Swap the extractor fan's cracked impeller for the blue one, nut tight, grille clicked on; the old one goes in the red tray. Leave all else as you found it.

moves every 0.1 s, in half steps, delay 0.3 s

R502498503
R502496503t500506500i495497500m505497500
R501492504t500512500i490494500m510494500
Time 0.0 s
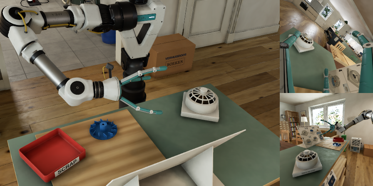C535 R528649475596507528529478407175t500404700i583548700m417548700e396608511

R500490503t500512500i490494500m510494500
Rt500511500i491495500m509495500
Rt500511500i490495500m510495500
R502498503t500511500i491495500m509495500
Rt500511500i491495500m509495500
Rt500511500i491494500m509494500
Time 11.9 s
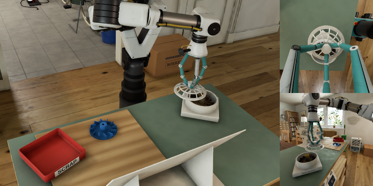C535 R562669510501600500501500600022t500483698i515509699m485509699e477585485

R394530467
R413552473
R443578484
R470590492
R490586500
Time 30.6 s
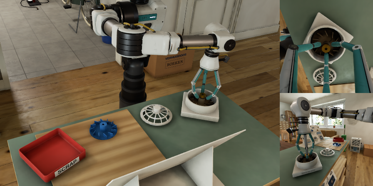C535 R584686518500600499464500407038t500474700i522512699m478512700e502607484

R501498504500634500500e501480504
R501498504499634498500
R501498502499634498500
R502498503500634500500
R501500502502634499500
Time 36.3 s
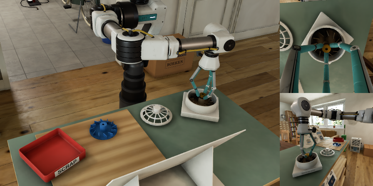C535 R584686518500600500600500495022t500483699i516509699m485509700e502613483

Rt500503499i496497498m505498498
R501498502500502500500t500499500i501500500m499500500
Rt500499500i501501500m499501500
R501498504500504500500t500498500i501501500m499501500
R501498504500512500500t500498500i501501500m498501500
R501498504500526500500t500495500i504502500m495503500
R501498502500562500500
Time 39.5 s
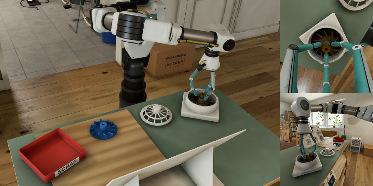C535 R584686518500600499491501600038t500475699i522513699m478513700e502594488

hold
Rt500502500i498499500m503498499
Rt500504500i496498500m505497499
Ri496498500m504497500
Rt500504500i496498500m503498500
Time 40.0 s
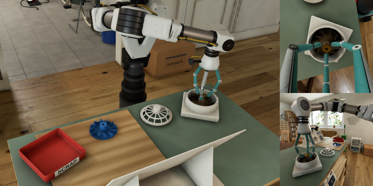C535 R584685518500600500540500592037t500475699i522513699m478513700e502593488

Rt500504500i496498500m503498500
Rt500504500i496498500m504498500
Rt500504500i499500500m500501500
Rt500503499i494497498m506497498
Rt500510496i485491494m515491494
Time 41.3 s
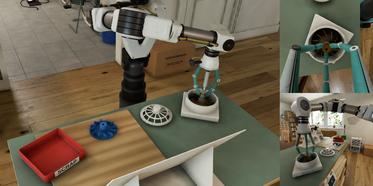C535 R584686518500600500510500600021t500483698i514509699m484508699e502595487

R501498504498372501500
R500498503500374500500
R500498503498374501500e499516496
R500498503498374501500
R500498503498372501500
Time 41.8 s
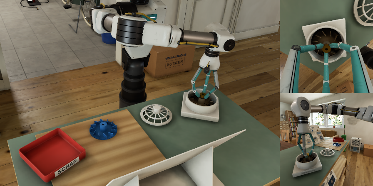C535 R584686518500600500423500564021t500484698i515509699m484508699e502601486

R500498503500372500500
R500498503500374500500
R500498503498374501500
R500498503498374501500
R501498502498372501500i478486490m525489490
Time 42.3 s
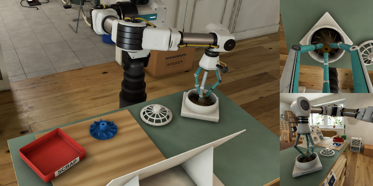C535 R584686518500600500404500472021t500483698i515509699m485508699e502605484

R501498502500374500500e498514497
R501498502500374500500
R501498502498374501500
R501498502498372501500
R501498502498372501500
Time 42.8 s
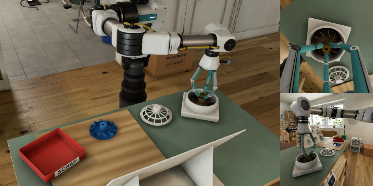C535 R584685518500600500469500405021t500483698i515508699m485508699e502608484

R501498502500372500500
R501498502500374500500
R501498502498374501500
R501498502498374501500
R501498502498380501500e499508498
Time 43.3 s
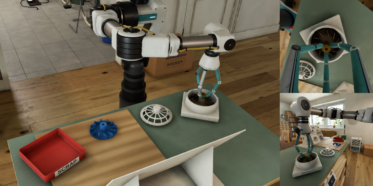C535 R584685518500600500562500421021t500483698i515508699m485508699e502612483

R501498502498416501500
hold
Rm523487490
R501498502501498502500
hold
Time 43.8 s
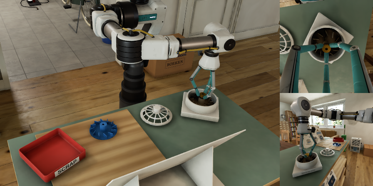C535 R584685518501600500600499492021t500483698i516508699m486509699e502613483

hold
Rt500513496i482490493m518490493
Rt500504499i494497498m506497498
R501498502499502498500t500499500i501500500m499500500
R501498502499504498500t500499500i501500500m499501500
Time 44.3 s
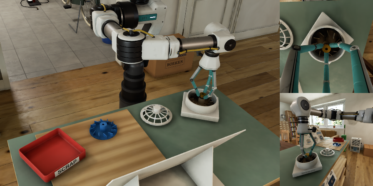C535 R584685518500600500600500495022t500483698i516509699m485509699e502613483

R500498503500512500500t500498500i501501500m499501500
R501498504500526500500t500498500i501501500m498501500
R502498503500562500500t500495500i504503500m496502500
R502498503500598500500m495502500
R501498502500624500500e498488501
R500500503500632500500t500498500i501501500m498501500
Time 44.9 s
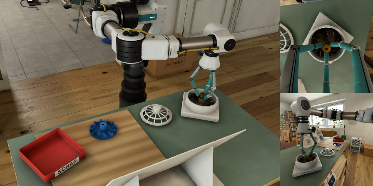C535 R584685518500600500598500478030t500479699i519510699m482511699e502613483

R500498503500634500500t500499501
R501500504502634499500
R502498503500634497500
R501498502499634498500e496484501
R500498503500634500500
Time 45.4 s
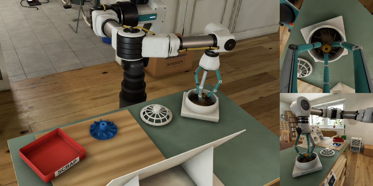C535 R584685518500600500535500406038t500475700i522512699m478512699e502611484

R500498503500634500500
R502498503502636499500
R501498502500636500500e497482502
R501498502500634500500
R500498503500634500500
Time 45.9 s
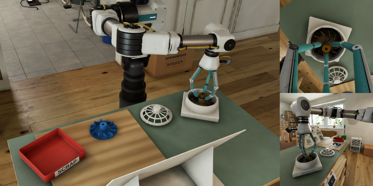C535 R584685518500600500438500422038t500475700i522512699m478512699e502607484

R502498503499634498500
R501498502499634498500
R501498504500634500500
R501498504502634499500e499478506
R501498502500634500500
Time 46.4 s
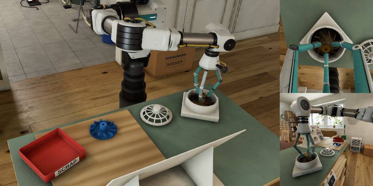C535 R584685518500600499401500514038t500475700i522512699m478512699e502603485

R501498502500634500500
R500498503500634500500
R501498502499636498500
R500498503502636499500e499472508
R501498502502628499500
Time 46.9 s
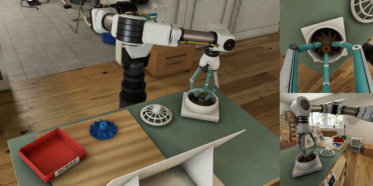C535 R584685518500600500461500592038t500475700i522512699m478512699e502598487

R501498502500588500500
R502500503500544500500
hold
Rt500503500i498499500m502499500
R500498503t500505500i496498500m504498500
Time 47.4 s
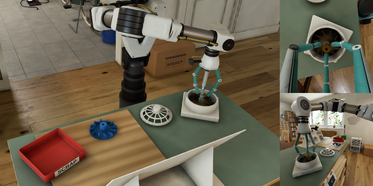C535 R584685518500600500539500592038t500475700i522512699m478512699e503592489

Rt500505500
Rt500505500i496498500m504498500
Rt500505500i496498500m504498500
Rt500506500i496498500
Rt500502499i499499499m501499499
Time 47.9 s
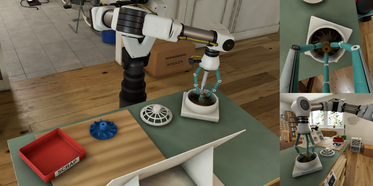C535 R584685518500600500540500592027t500481700i518510699m482510699e502592489

Rt500509496i490494496m510494496
Rt500516494i481489493m519489493
Rt500520493i476486490m524486490
R502498503500492500500
R502498503500456500500
R502496503498416501500i478486491m523488491
R502496503498386501500
R502496503498376501500
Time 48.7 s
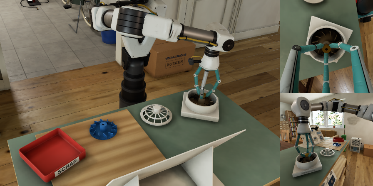C535 R584685518500600500533500595022t500484699i515509699m484508699e502593488

R500498503500374500500
R500496503500374500500
R500496503500374500500
R501496504498374501500
R501496504498374501500
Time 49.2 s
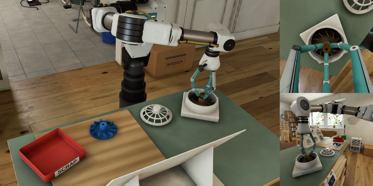C535 R584685518500600500445500583022t500484699i515509699m484509699e502599486

R500496503498372501500
R500496503500372500500
R500496503500372500500e499514496
R500496503500374500500
R500496503498374501500
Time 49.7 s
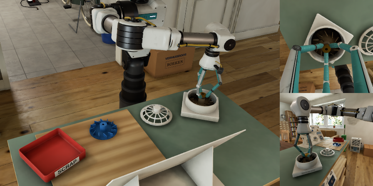C535 R584685518500600500400500501022t500484699i515509699m484509699e502604485

R500496503498374501500
R500496503498374501500
R498496501500372500500
R498496501500372500500i478485490
R500496500500374500500
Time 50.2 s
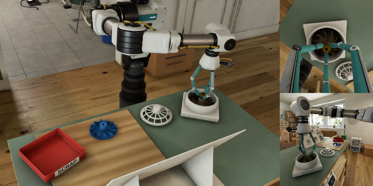C535 R584685518500600500443500418022t500484699i515509699m485509699e502607484

R501496502498374501500
R501496502498374501500e502510499
R501496502498372501500
R501496502498374501500
R501496502500374500500
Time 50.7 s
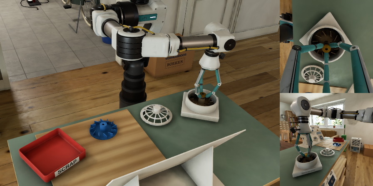C535 R584685518500600500536500407022t500483699i515508699m485509699e502611484

R501496502500374500500i476487490
R501498502498380501500
R501496502498416501500
R502492503
R502492503500488500500i476488490m521485491
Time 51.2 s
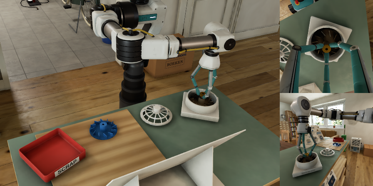C535 R584685518500600500597500476022t500484699i516508699m486510699e502613483

hold
hold
hold
R501484502
R500470500
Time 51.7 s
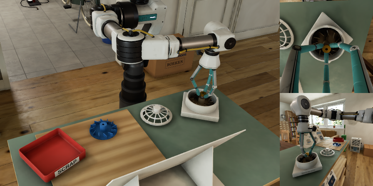C535 R584684518500600500600500495022t500484699i515509699m485509699e502613483

R493458490500504500500e487474499
R482460474500512500500t500518494i478486490m524488490
R468472447500524500500
R453488423500534500500
R446498409500540500500
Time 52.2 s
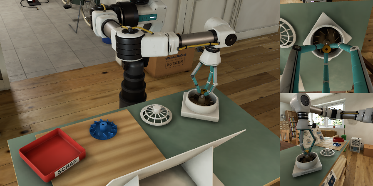C535 R583678516501600500600499492021t500484699i514510699m484508699e500610483

R444502405500542500500
R444502405498544501500
R445504407498544501500
R448510415498544501500
R453522423500540500500
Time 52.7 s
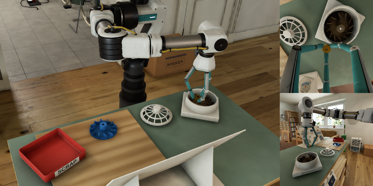C535 R572677496501600500593499463021t500484699i515509699m485509699e484610479

R461542437500532500500
R470562450498520501500
R484580470498510501500
R494584487e490538497
R498576497
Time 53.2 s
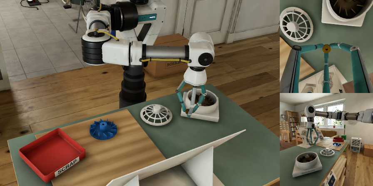C535 R562685479500600500579500439021t500484699i515509699m485509699e473615477

R498558501i478485490
R500542503
R502530503t500513496i483489493m518491493
R502518503t500505499i494497498m506497498
Rt500499500i500501500m499500500
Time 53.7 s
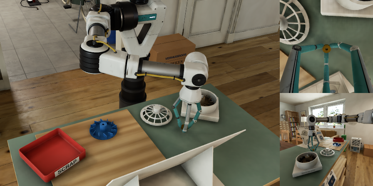C535 R560700477500600500579500438021t500484699i515509699m485509699e472621476

Rt500499500i501501500
Rt500498500i501501500m499500500
Rt500498500i502501500m498501500
Rt500494500i505503500m495503500
Rt500491500i507504500m494504500
